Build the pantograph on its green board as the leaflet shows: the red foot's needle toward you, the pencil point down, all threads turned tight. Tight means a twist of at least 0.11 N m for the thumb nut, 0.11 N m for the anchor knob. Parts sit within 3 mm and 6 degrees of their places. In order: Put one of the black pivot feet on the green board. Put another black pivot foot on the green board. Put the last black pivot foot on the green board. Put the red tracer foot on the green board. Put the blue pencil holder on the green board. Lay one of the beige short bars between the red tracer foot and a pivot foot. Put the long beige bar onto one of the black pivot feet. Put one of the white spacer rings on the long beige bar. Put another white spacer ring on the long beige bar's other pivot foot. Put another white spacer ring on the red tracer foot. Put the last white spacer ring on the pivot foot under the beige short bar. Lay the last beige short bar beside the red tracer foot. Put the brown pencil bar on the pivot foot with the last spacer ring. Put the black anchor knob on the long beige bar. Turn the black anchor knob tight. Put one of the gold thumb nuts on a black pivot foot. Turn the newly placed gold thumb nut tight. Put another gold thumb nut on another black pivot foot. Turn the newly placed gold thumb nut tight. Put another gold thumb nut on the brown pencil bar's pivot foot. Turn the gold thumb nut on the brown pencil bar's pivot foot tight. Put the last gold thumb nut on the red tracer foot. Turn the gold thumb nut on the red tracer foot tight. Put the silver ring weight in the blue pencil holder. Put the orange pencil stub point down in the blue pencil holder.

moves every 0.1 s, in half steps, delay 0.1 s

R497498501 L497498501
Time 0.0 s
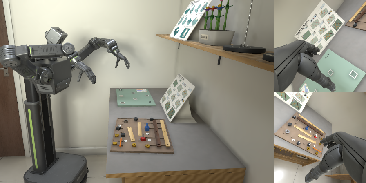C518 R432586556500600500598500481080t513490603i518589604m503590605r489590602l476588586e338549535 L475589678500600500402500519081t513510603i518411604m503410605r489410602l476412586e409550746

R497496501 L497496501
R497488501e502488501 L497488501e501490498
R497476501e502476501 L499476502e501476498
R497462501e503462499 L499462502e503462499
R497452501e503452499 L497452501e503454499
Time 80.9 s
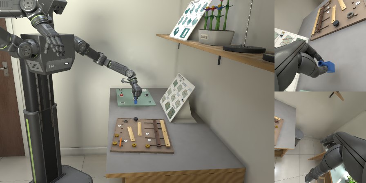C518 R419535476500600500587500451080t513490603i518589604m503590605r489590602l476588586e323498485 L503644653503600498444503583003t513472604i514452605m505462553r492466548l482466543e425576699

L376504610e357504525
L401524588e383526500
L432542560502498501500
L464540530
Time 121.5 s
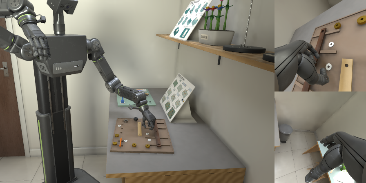C518 R415535454500600500575500434080t513490603i518589604m503590605r489590602l476588586e323498484 L524657547500600500433500575017t513481590i514440591m505464563r492466555l482467550e464609625

L501528503500532500500
L499542502
L499546502499506502500
L497538501
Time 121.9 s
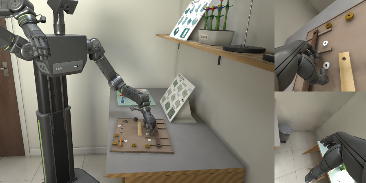C518 R415535454500600500575500434080t513490603i518589604m503590605r489590602l476588586e323498484 L525661547500600500449500586017t513481590i514440591m505464563r492466555l482467550e468607626

L499522502
hold
hold
hold
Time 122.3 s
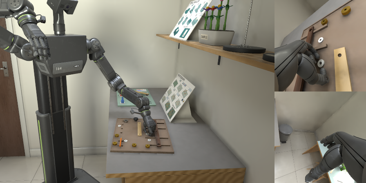C518 R415535454500600500575500434080t513490603i518589604m503590605r489590602l476588586e323498484 L525666547500600500450500587017t513481590i514440591m505464563r492466555l482467550e468607624

Lt501497500i500502501
Lt501495500i500504501
hold
Li500505500
Lt500498500
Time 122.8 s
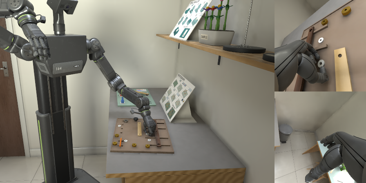C518 R415535454500600500575500434080t513490603i518589604m503590605r489590602l476588586e323498484 L525666547500600500450500587011t514477590i514442591m505464563r492466555l482467550e468607624

Li500505500
Lt500498500i500505500
Lt500498500
Lt500497500i500505500
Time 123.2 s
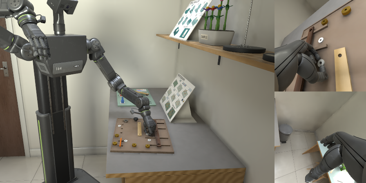C518 R415535454500600500575500434080t513490603i518589604m503590605r489590602l476588586e323498484 L525666547500600500450500587007t514475590i515446591m505464562r492466555l482467550e468607624

Lt500500499i500501499
Lt500499499i500503499m500500498r500500498l501499498
L498498503m500500497
L499492502t501498499r500500497
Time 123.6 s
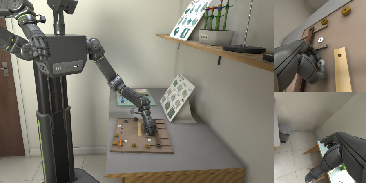C518 R415535454500600500575500434080t513490603i518589604m503590605r489590602l476588586e323498484 L525666547500600500450500587007t514475590i515447591m505464561r492466554l482467549e468607624

L499480502t501497499m500500497l500500498
L499468502t500498500i500502500r500500498
L499454502m500500498r500499498
L499448502t500498499m500499499
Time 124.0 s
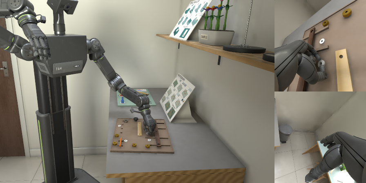C518 R415535454500600500575500434080t513490603i518589604m503590605r489590602l476588586e323498484 L525663547500600500450500587006t515475590i515448591m505464558r492466552l482467547e468607625

L499460502i500503499
hold
hold
hold
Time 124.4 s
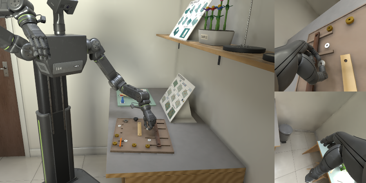C518 R415535454500600500575500434080t513490603i518589604m503590605r489590602l476588586e323498484 L525656547500600500450500587007t514475590i515448592m505463557r492465551l482467546e469606627

hold
L497472521500494500500
L493450547498486499500
L489452593498472499500
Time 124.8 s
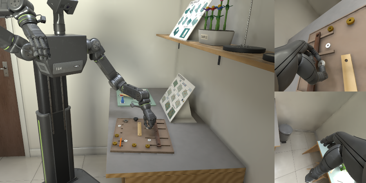C518 R415535454500600500575500434080t513490603i518589604m503590605r489590602l476588586e323498484 L524654549500600500448500586007t514475590i515448592m505463557r492465551l482467546e469606628

L481474633498460499500
L479490657500450500500t501496499
L478496666500448500500i501503498m500500499l500499499e411490607
L480496667500446500500r500500499
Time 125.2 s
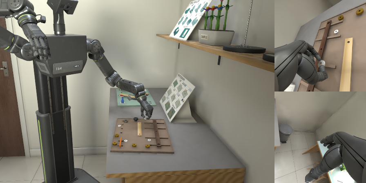C518 R415535455500600500575500434080t513490603i518589604m503590605r489590602l476588586e323498484 L521649575500600499426501568007t515475590i515448592m505463557r492465551l482466546e457604650

L479498669501444498500
L477498668501442498500
L477498668501440498500
L477498668501438498500
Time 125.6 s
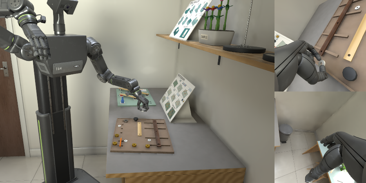C518 R415535454500600500575500434080t513490603i518589604m503590605r489590602l476588586e323498484 L517648604502600498408502538007t515475591i515448591m505463556r492465550l482466545e438601663

L479500669503436499500
L479500669503434499500
L478500671503434499500
L476498670501436498500
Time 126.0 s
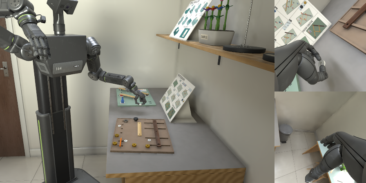C518 R415535454500600500575500434080t513490603i518589604m503590605r489590602l476588586e323498484 L513648634502600499400502500007t515475591i515448591m505463556r492465550l482466545e420598666

L476498670501438498500
L477500668503438499500
L477500668503440499500
L477500668503442499500
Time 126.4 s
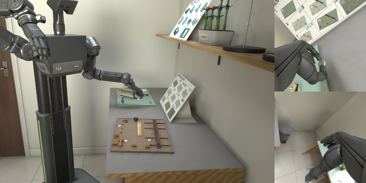C518 R414535455500600500575500434080t513490603i518589604m503590605r489590602l476588586e323498484 L509647663503600500407503464007t515475591i515448591m505463556r492465550l482466545e411597665

L477500668503444499500e491492504
L477498668503446499500e501490510
L477498668503450499500e512488514
L477498668504452498500e522488518
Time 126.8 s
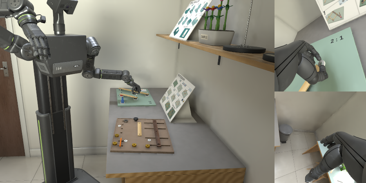C518 R415535455500600500575500434080t513490603i518589604m503590605r489590602l476588586e323498484 L505647689503600502421504439007t515475591i515448591m505463556r492465550l482466545e410596666

L477500668503454499500
L477498668503458499500
L477498668503460499500
L478498666503462499500
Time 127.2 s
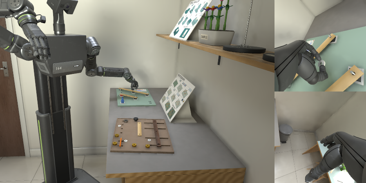C518 R415535455500600500575500434080t513490603i518589604m503590605r489590602l476588586e323498483 L501646723503600503443504418007t515475591i515448591m505463556r492465550l482466545e418592672

L479502657503462499500
L482522624504470500500
L486540582504480500500
L491538543
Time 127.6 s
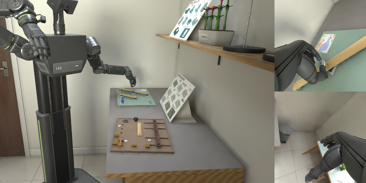C518 R415535455500600500575500434080t513490603i518589604m503590605r489590602l476588586e323498483 L498648744503600504458505410007t515475591i515448591m505463556r492465550l482466545e427588676

hold
hold
hold
L497500498500498500500
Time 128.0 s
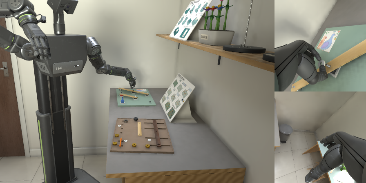C518 R415535455500600500575500434080t513490603i518589604m503590605r489590602l476588586e323498483 L497652748502600506460506409007t515475591i515448591m505463556r492465550l482466545e433588676

L498500499
hold
L500500500
L504502498496500502500
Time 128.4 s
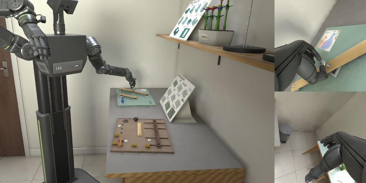C518 R415535455500600500575500434080t513490603i518589604m503590605r489590602l476588586e323498483 L497652748502600505461506408007t515475591i515448591m505463556r492465550l482466545e433588676

L509506493490500506500
L509510493
L505512496
L501516498
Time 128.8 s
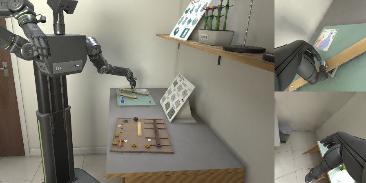C518 R415535455500600500575500434080t513490603i518589604m503590605r489590602l476588586e323498483 L498654747500600501461501408007t515475591i515448591m505463556r492465550l482466545e437587676

L500518500
L497520501
L498518499
hold
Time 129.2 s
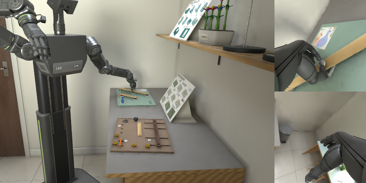C518 R415535455500600500575500434080t513490603i518589604m503590605r489590602l476588586e323498483 L498658747500600501461501408007t515475591i515448591m505463556r492465550l482466545e439588675

L500504500
hold
hold
hold
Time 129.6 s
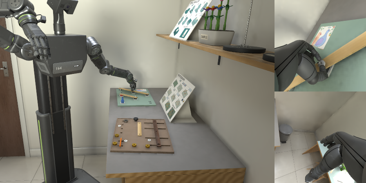C518 R415535455500600500575500434080t513490603i518589604m503590605r489590602l476588586e323498483 L498658747500600501461501408007t515475591i515448591m505463556r492465550l482466545e440588675

hold
L498500499
L497500498
hold
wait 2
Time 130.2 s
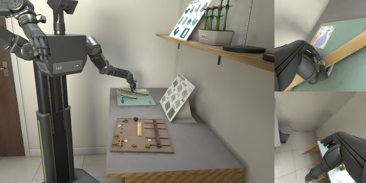C518 R415535455500600500575500434080t513490603i518589604m503590605r489590602l476588586e323498483 L498658747500600501461501408007t515475591i515448591m505463556r492465550l482466545e440588675

hold
Lt501498499i500501500
Lt500500501i500501500
Lt500501500i500499500
Lt500502500i500498500
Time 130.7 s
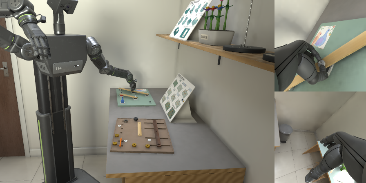C518 R415535455500600500575500434080t513490603i518589604m503590605r489590602l476588586e323498483 L498658747500600501461501408007t515475591i515448591m505463556r492465550l482466545e440588675

Lt500503500i500497500
Lt499506500i499493500m500500502r500500502l500500501
Lm500500504r500501504l500501502
Lt499503500m500500505l500501503
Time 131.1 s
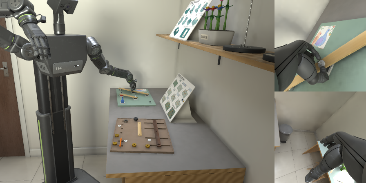C518 R415535455500600500575500434080t513490603i518589604m503590605r489590602l476588586e323498483 L498658747500600501461501408015t514480591i515442591m505463558r492466552l482466546e440588675

hold
Lm500500502r500500502l501501502
L499482497l500500501
L498452492500502500500l500500501
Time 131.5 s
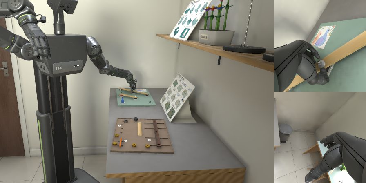C518 R415535455500600500575500434080t513490603i518589604m503590605r489590602l476588586e323498483 L498658747500600501461501408017t514481591i514440591m505463562r492466555l482467549e440588675

L496442460500510500500m500500501l500500501
L493454410500520500500
L494476366500528500500
L492490342497534501500e399526470
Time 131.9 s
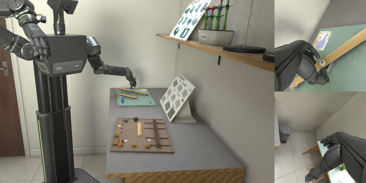C518 R415535455500600500575500434080t513490603i518589604m503590605r489590602l476588586e323498484 L498650734500600502452501412017t514481591i514440591m505463563r492466555l482467550e424591674

L493496335497536501500e412520468
L493500335497538501500e422516467
L493502335497540501500e433512467
L493502335496544500500
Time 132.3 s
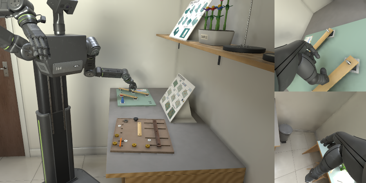C518 R415535455500600500575500434080t513490603i518589604m503590605r489590602l476588586e323498484 L497649705500600502433501425017t514481591i514440591m505463563r492466555l482467550e409594668

L493502335496548500500
L493502335497550501500
L493502335497554501500
L493502335497556501500
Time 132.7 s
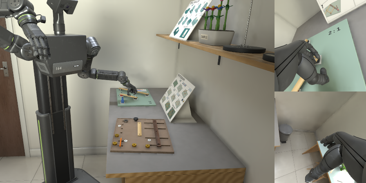C518 R414535455500600500575500434080t513490603i518589604m503590605r489590602l476588586e323498484 L496649676500600502414501448017t514481591i514440591m505463563r492466555l482467550e402595663

L493500335496560500500
L493500335497562501500e499494506
L493500335497566501500
L492502337497570501500
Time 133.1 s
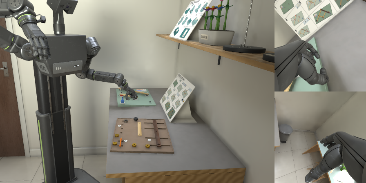C518 R414535454500600500575500434080t513490603i518589604m503590605r489590602l476588586e323498484 L496649651500600502402500478017t514481591i514440591m505463563r492466555l482467550e400595662

L494502338497572501500
L494502338497574501500
L495500336497576501500
L493500335497580501500
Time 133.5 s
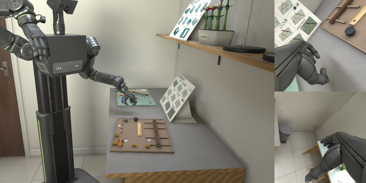C518 R414535454500600500575500434080t513490603i518589604m503590605r489590602l476588586e323498484 L495649618500600501404500527017t514481591i514440591m505463563r492466555l482467550e410597665

L492500337497580501500
L492500337497578501500
L494500338497576501500
L494500338499572502500
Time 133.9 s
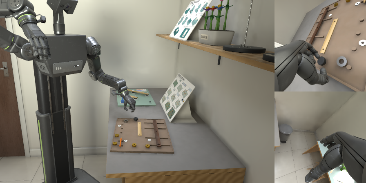C518 R415535454500600500575500434080t513490603i518589604m503590605r489590602l476588586e323498484 L494650592500600501423500564017t514481591i514440591m505463563r492466555l482467550e426599665

L493500340499568502500
L493498340499566502500
L493498340498562499500
L494498338498558499500
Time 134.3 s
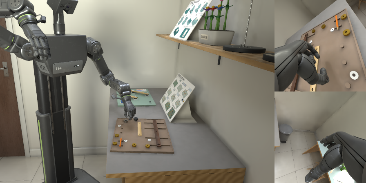C518 R415535454500600500575500434080t513490603i518589604m503590605r489590602l476588586e323498484 L493650563500600501455499589017t514481591i514440591m505463563r492466555l482467550e449605654

L494498338497556501500
L496500339497556501500e565510352
L496514362498548499500
L496536402498534499500
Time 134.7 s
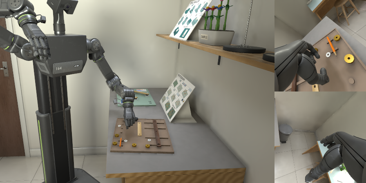C518 R415535454500600500575500434080t513490603i518589604m503590605r489590602l476588586e323498484 L493650535500600501488499599017t514481591i514440591m505463563r492466555l482467550e464608630

L497542447498518499500
L499528478
L500510496
hold
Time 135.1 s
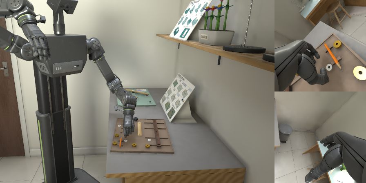C518 R415535454500600500575500434080t513490603i518589604m503590605r489590602l476588586e323498484 L492656525500600500499500600017t514481591i514440591m505463563r492466555l482467550e466609617

hold
hold
hold
hold
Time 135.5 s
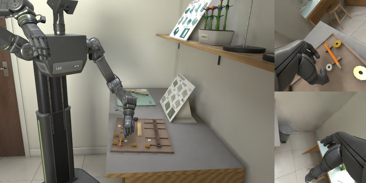C518 R415535454500600500575500434080t513490603i518589604m503590605r489590602l476588586e323498484 L492656525500600500499500600017t514481591i514440591m505463563r492466555l482467550e466609617

L500500504
hold
hold
hold
L501524503
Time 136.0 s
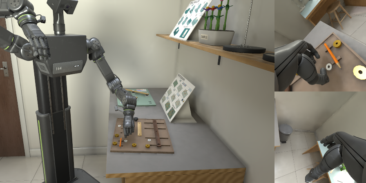C518 R415535454500600500575500434080t513490603i518589604m503590605r489590602l476588586e323498484 L492657525500600500499500600017t514481591i514440591m505463563r492466555l482467550e466609617

L499546502
L499554502
L499544502
L499526502
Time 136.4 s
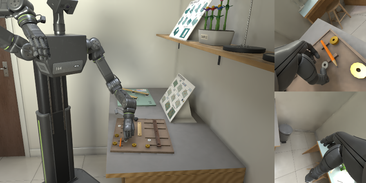C518 R415535454500600500575500434080t513490603i518589604m503590605r489590602l476588586e323498484 L492663525500600500499500600017t514481591i514440591m505463563r492466555l482467550e465609616

hold
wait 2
Li499500501
Lt501497500i500502501
Lt501495500i500504501
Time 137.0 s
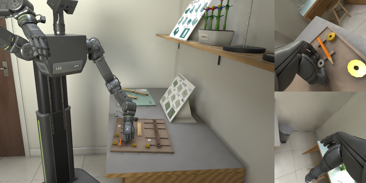C518 R415535454500600500575500434080t513490603i518589604m503590605r489590602l476588586e323498484 L492666525500600500499500600017t514481591i514441591m505463563r492466555l482467550e465610615

Li501505501
hold
Lt500498500i501505500
Li500505500
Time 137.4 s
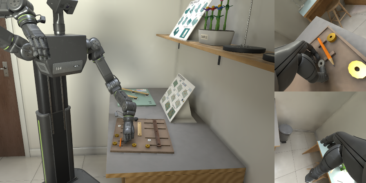C518 R414535454500600500575500434080t513490603i518589604m503590605r489590602l476588586e323498484 L492666524500600500499500600011t515477591i515443592m505463563r492466555l482467550e465610615

Lt500498500i500505500
Lt500498500i500505500
Lt500497500i501505500
Lt500500499i500502499m500500499
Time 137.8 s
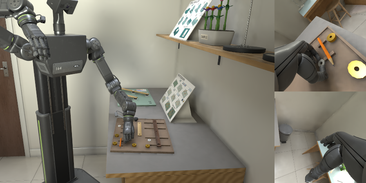C518 R414535454500600500575500434080t513490603i518589604m503590605r489590602l476588586e323498484 L492666525500600500499500600007t515475591i515447592m505463563r492466555l482467550e465610615

Lt500499498i500503498m500500497r500500498l500500498
L500500504l501500498
L500492504t501497499i501504499m500500497r500500497
L500480504m500500497l501500498
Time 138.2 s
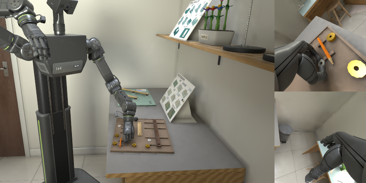C518 R415535454500600500575500434080t513490603i518589604m503590605r489590602l476588586e323498484 L492666525500600500499500600006t515475590i515448591m505463560r492466554l482467548e465610615

L501466503r500500498
L499454502t500496499i500503499m500500497r500500498l500500498
L499448502
L499460502
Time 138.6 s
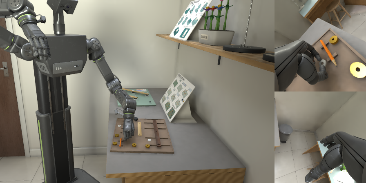C518 R415535454500600500575500434080t513490603i518589604m503590605r489590602l476588586e323498484 L492660525501600500499500600006t515475590i515449592m505463556r492466551l483467546e466609617

hold
hold
Lr499499499l500499499
hold
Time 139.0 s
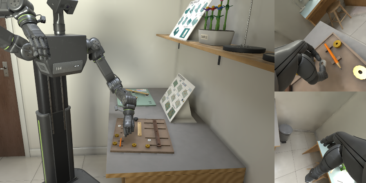C518 R415535454500600500575500434080t513490603i518589604m503590605r489590602l476588586e323498484 L492656525500600500499500600006t515475591i515449592m505463556r492466550l482467545e467609617

L500494504
L502474520500494500500
L508454542500486500500
L516456586499470502500
L524472624499456502500
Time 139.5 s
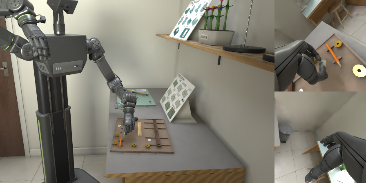C518 R415535454500600500575500434080t513490603i518589604m503590605r489590602l476588586e323498484 L493651529500600500494500600006t515475591i515449592m505463556r491466550l482466545e466608624

L527490651500448500500e457492628
L529496659502444501500e445484628
L530498660502442501500e436478620
L531498658502440501500
